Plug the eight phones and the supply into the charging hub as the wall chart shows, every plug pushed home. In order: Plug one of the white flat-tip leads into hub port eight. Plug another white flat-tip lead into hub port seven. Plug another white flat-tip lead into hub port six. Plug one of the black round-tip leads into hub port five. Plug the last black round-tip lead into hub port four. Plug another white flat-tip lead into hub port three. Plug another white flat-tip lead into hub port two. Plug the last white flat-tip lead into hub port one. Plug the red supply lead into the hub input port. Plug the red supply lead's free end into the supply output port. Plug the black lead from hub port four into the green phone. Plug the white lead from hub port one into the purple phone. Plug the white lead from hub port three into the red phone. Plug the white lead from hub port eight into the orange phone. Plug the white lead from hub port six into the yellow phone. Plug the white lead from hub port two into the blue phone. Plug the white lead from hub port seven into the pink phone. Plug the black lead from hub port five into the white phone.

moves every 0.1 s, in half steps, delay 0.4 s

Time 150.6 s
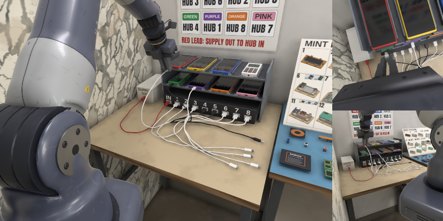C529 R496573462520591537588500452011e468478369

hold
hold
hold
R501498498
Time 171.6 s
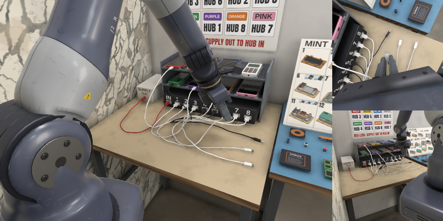C529 R541594402542591508521499402011e487474355

R460466565502464501500
R460464565500464500500
R460466565500466500500
R460466565502466501500
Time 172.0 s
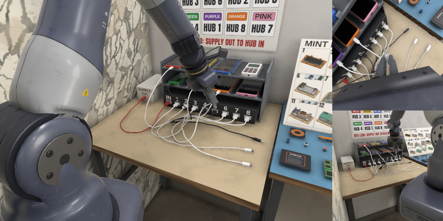C529 R531586418537591520548500412011e480472355

R462466564501464503500
R470472561499466502500
R482480561500468500500
R498490551500476500500
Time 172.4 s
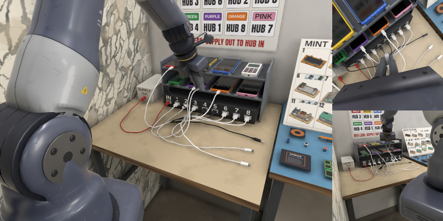C529 R523579430532590528567500426011e477471356

R514498539502484501500
R515502524
R509500514
R503498506
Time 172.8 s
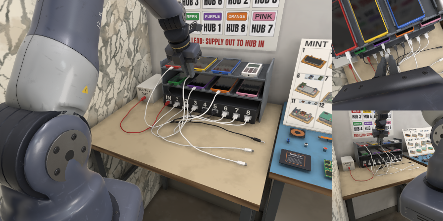C529 R516573446522591536585500447011e476474360

hold
R502498501
hold
hold
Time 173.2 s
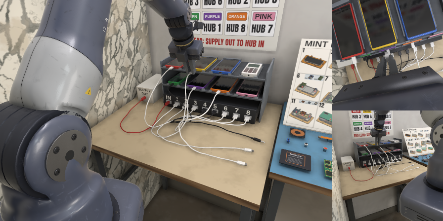C529 R518573451520591537587500451011e478476363

hold
R504498502
R507498508
R507498508
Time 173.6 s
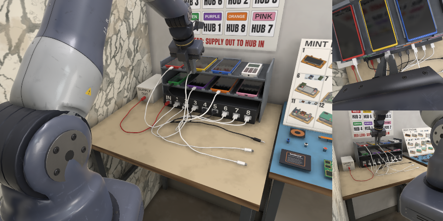C529 R519573451520591537587500451011e478477363

R505498507
R504498509
R507498513
R509498514
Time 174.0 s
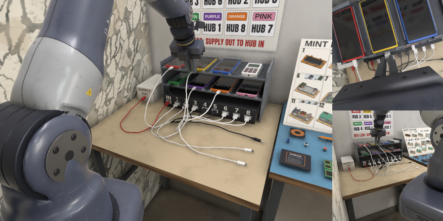C529 R520573452520591537587500451011e478477364

R510498516
R509498514
hold
R501498503
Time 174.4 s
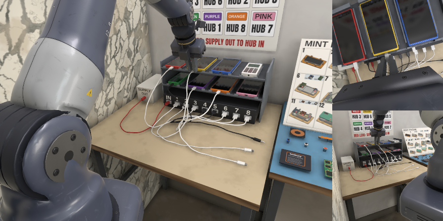C529 R520573454520591536587500451011e479479365

R498498495
hold
R498498495
hold
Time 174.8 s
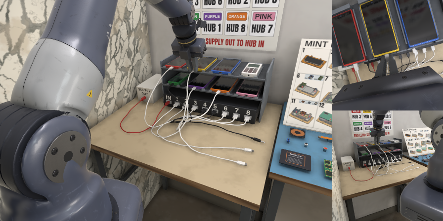C529 R521573455520591536587500451011e480480366

hold
hold
R499498497
hold
R498498495
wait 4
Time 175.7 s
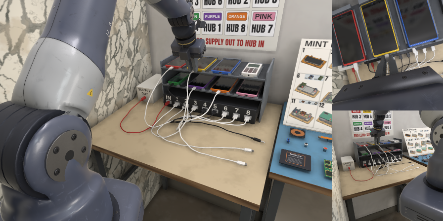C529 R521573454520591537587500451011e479479365

R497496492
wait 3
R497496492498500499514
R497496494498500499509
R497496496
hold
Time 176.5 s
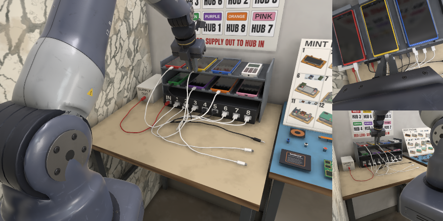C529 R521573454520590538587501451011e479478365

R495496488
R485486472500504500500
R475482453500512500500
R471484440500524500500
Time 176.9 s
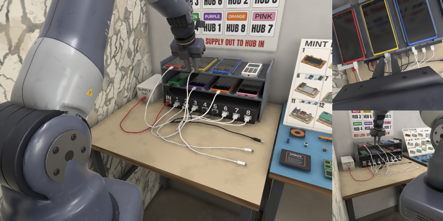C529 R520573453521591537587500451020e479478364

R476490433500532500500
R490500434500534500500
R506514436500534500504
R523526440500534500500
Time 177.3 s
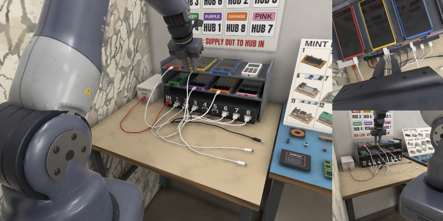C529 R516571446523591536584500446020e475472358

R533534441500536500500
R539538442500536500500
R542540441500536500500
R541540443498534499500
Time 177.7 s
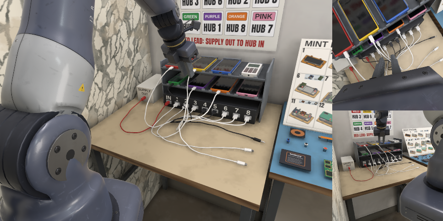C529 R515571434530590530570500429023e472468353

R541540443498534499500
R545540444500536500500
R544538446500536500500
R544538446500534500500
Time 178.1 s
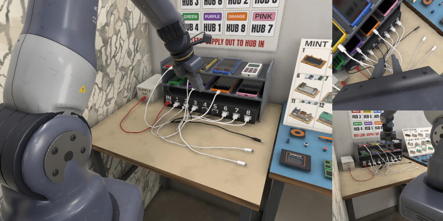C529 R523579422537590521548501412024e475469353

R544540446500534500500
R545540449500534500500
R545542449498536499500
R545542449498536499500
